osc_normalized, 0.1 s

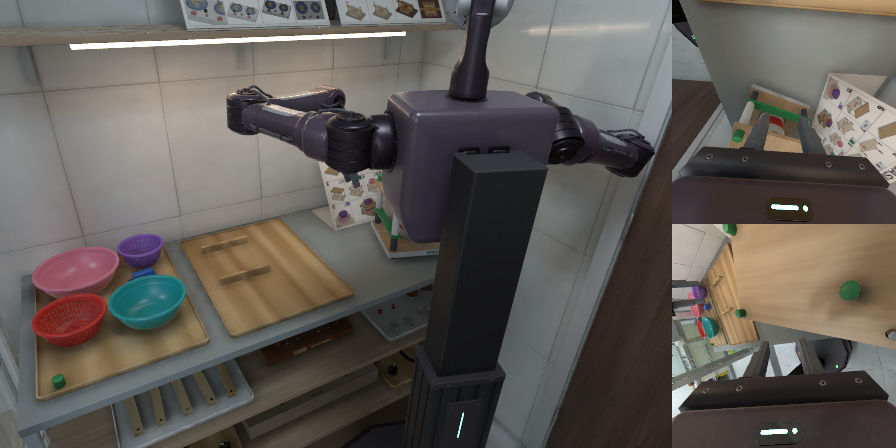R 440 -243 286, 6 61 -79, 9 -79 -60, 41. L 517 114 263, 11 -32 -94, 94 33 0, 42. Base. Camera -771 407 823, 86 -16 -48, -17 -98 2

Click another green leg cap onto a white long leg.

[0.038, -0.021, -0.001, -0.074, 0.009, 0.026, 0.26, -0.010, 0.112, -0.028, -0.002, 0.001, 0.048, 0.24, 0.000, 0.000, 0.000]
